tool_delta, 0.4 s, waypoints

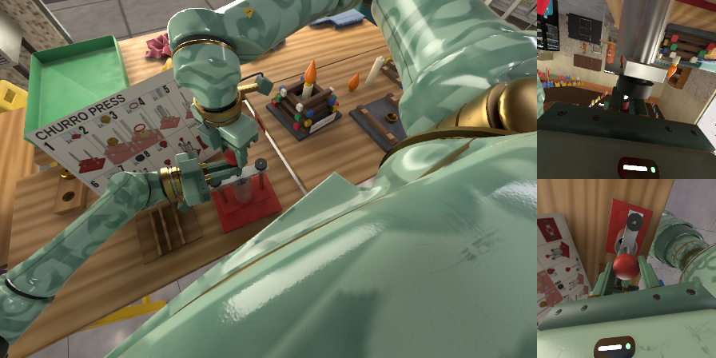R -74 349 241, 0 100 0, 77 0 -63, 40. L -78 394 240, 91 18 38, -39 0 92, 11. Base. Head -39 62. Camera 613, 0 88 47, 100 0 0

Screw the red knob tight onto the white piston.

R501501500501501604490 L500500499500500500490 B500500500
